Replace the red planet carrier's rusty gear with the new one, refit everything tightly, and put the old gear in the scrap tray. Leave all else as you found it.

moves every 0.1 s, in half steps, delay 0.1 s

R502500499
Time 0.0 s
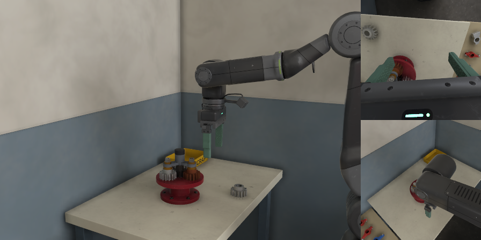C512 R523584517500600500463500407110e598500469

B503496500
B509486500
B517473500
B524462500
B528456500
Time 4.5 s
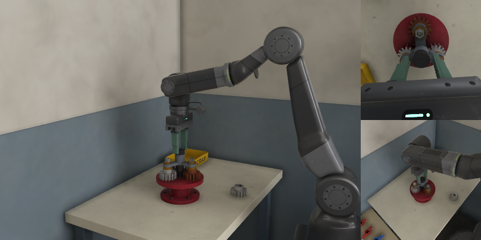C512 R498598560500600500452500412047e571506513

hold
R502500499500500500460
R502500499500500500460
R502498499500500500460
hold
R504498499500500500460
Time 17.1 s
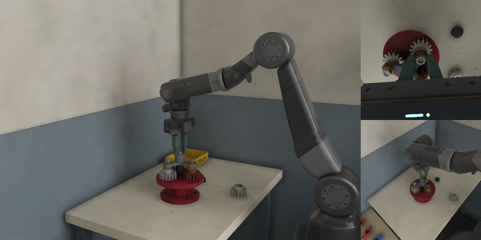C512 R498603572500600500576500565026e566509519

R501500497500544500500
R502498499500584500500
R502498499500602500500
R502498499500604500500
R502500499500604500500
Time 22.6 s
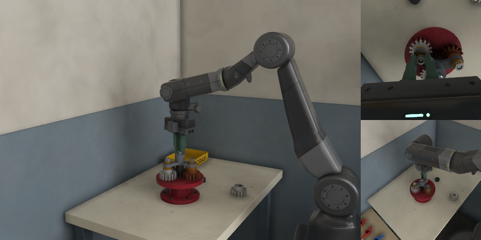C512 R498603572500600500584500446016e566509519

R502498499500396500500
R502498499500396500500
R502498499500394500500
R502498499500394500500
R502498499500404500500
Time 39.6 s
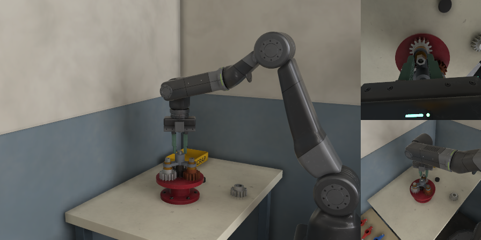C512 R498602572500600500597500477026e566509519

R502500499500606500500
R502500499500606500500
R502498499500604500500
R501498497500604500500
R501498497500604500500
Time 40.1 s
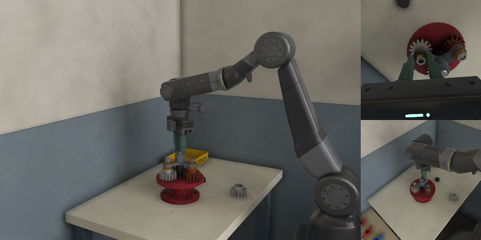C512 R498602572500600500523500403026e566509519

R502498499500604500500
R502498499500604500500
R502498499500606500500
R502500499500606500500
R502500499500604500500
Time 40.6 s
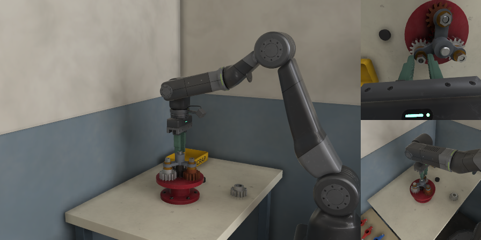C512 R498602572500600500430500429026e566509519

R501498497500604500500
R501498497500604500500
R502498499500604500500
R500498500500606500500
R500498500500606500500
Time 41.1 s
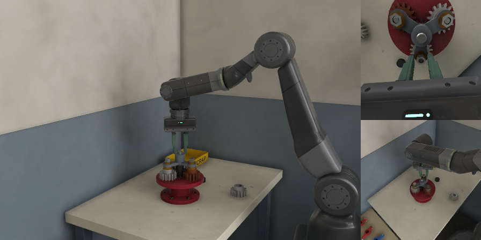C512 R498602572500600500401500511026e566509519

R501500497500604500500
R504500499501604502500
R502498499501604502500
R502498499500604500500
R501498497500580500500
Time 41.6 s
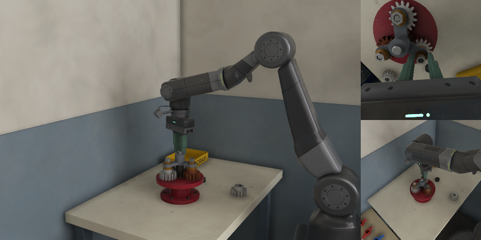C512 R498602572500600500465500594026e566509519

R501498497500538500500
hold
hold
R502500499500500500474
hold
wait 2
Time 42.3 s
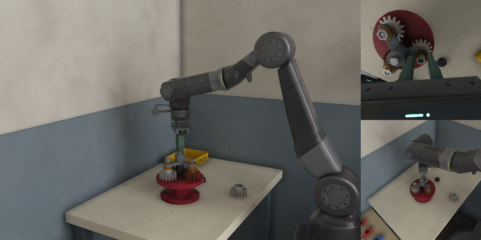C512 R498602572500600500482500598026e566509519

hold
hold
R502498499502474499500
R502498499500432500500
R502498499500404500500
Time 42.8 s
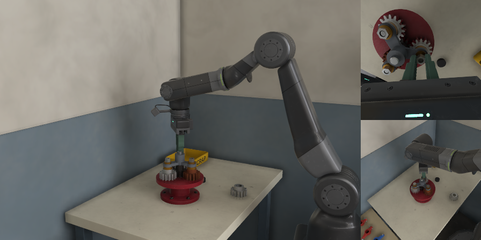C512 R498602572500600500458500591016e566509519

R502496499500394500500
R501496497500392500500
R501496497500392500500
R501496497500394500500
R502496499500394500500
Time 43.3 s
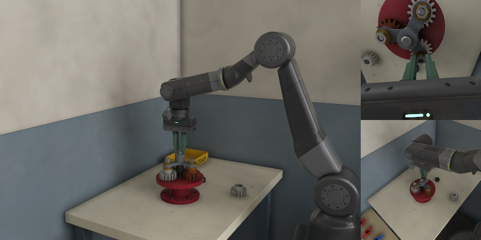C512 R498602572500600500402500522016e566509519

R502496499500392500500
R502496499500392500500
R502496499500394500500
R502494499500394500500
R502494499500392500500
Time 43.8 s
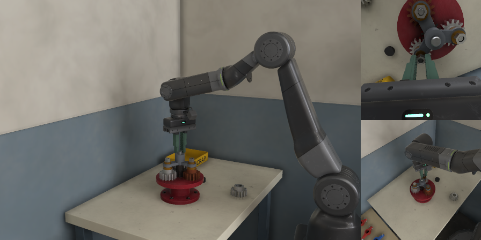C512 R498602572500600500431500428016e566509519

R502494499500392500500
R502494499500394500500
R502494499500394500500
R502494499500394500500
R502494499500392500500
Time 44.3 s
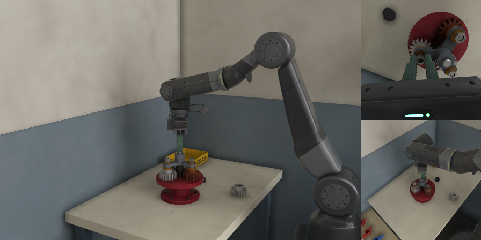C512 R498602572500600500536500407016e566509519

R502494499500392500500
R502492499500394500500
R502492499500394500500
R502492499500392500500
R502492499500392500500
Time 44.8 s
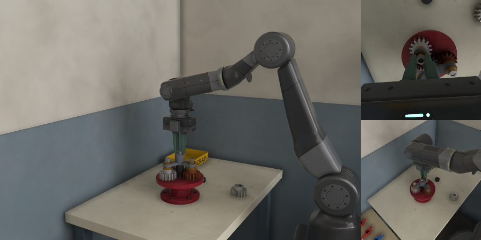C512 R498602571500600500596500473016e566509519

R502492499501394502500
R502492499500418500500
R502500499500460500500
hold
hold
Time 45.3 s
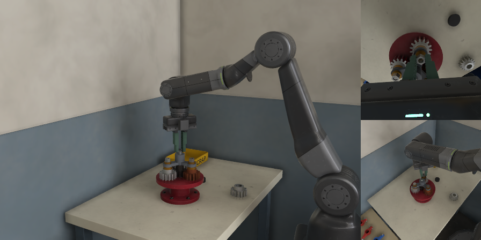C512 R498601572500600500592500540016e567509519

hold
R501488497500504500500
R503476501500512500500
R500466513500538500500
R497464530500564500500
R492472555500578500500
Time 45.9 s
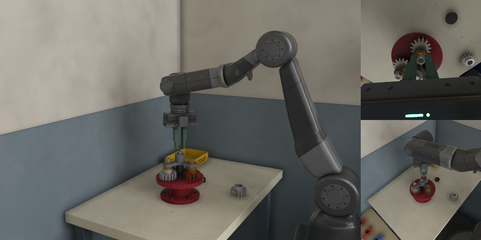C512 R497595574500600500598500520016e567509520

R488486575500586500500
R488504577500590500500
R491518566500590500500
R493532552502590499500
R494546542502592499500
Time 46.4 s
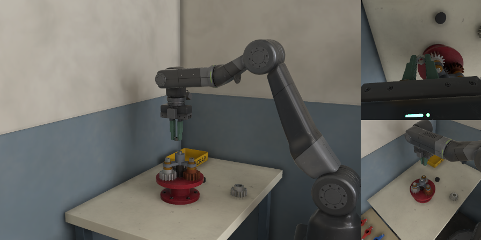C512 R494597594500600500575500434016e559517531

R495562533500592500500
R498576526501590502500
R498588515500588500500
R500594506500588500500
R501592502502586499500
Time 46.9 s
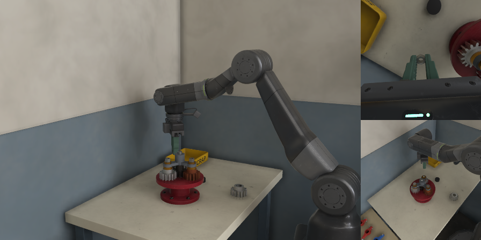C512 R493620600500600499498499400016e552524539

R502584499502578499500
R501564497501558502500
R501544497501538502500
R501526497500518500500
R501520497500504500512
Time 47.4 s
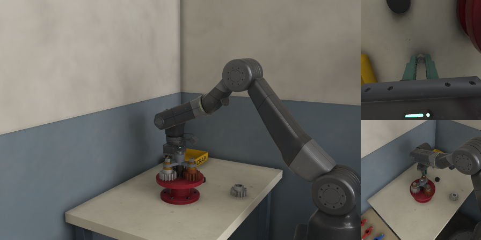C512 R493635600500600500452500412016e547530542

hold
hold
hold
R500498500
hold
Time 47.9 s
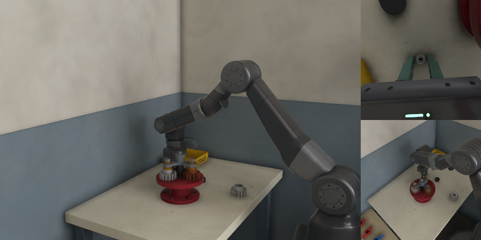C512 R493637600500600500452500412028e547530542

hold
R501498497
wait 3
R501484497500502500500
R501466497500508500500
R502438499500528500500
R502416499500550500500
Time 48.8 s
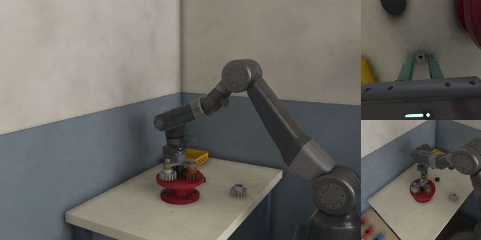C512 R493632600500600500447500415028e549528541

R501400496500562500500
R503396491500566500500
R507396481500574500500
R511400469500582500500
R516416449500588500500
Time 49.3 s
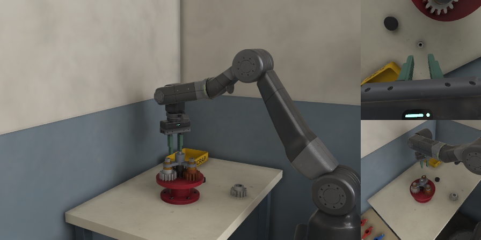C512 R494605598500600500407500464028e557518533

R521436431500592500500
R528464414500590500500
R533486404500584500500
R533496398500578500500
R533498398498572501500
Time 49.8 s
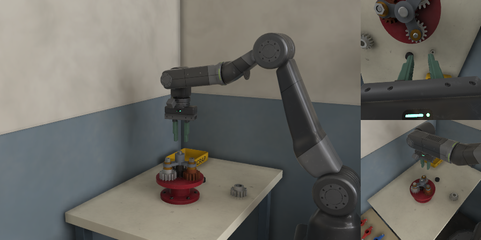C512 R501593576500600501411499545028e571507518

R533500402498566501500
R530502413500560500500
R520506442500546500500
R510508472498532501500
R503506491498516501500
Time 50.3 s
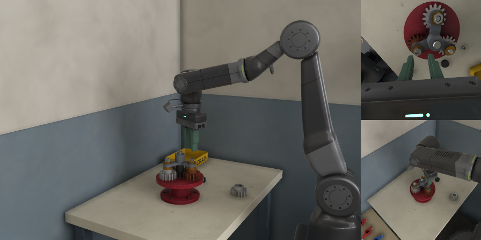C512 R508595554499600500449499586028e581502508

R503502497
hold
hold
R500508500
R500518500
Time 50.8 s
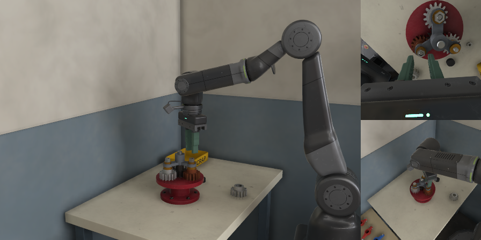C512 R508596554499600500450500587028e581502508

R502526499
R502530499
R502526499
R500518500
R500508500
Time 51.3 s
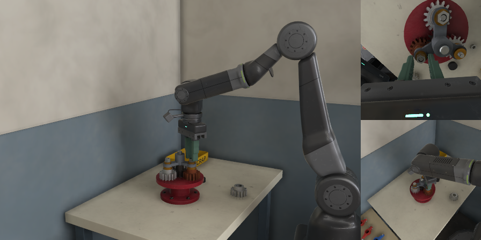C512 R508603554500600500450500587028e578503509

hold
hold
R502498499500500500472
hold
hold
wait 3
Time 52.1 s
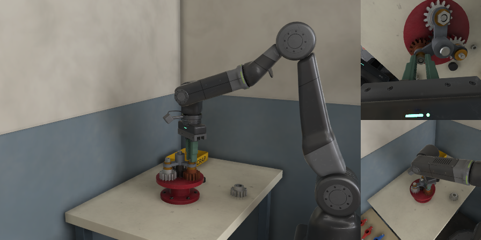C512 R508603554500600500450500587016e578503510

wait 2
R502500499500458500500
R502500499500416500500
R502500499500402500500
R502500499500400500500
R502500499500400500500
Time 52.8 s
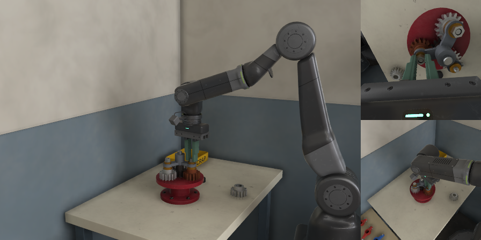C512 R508603554500600500410500543016e578503510

R502498499500400500500
R502498499500400500500
R502498499500400500500
R502498499500400500500
R502498499500402500500
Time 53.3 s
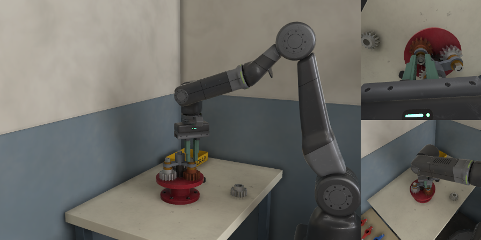C512 R508603554500600500413500451016e578503510

R502500499500402500500
R502500499500400500500
R502500499500400500500
R502500499500400500500
R502500499500400500500
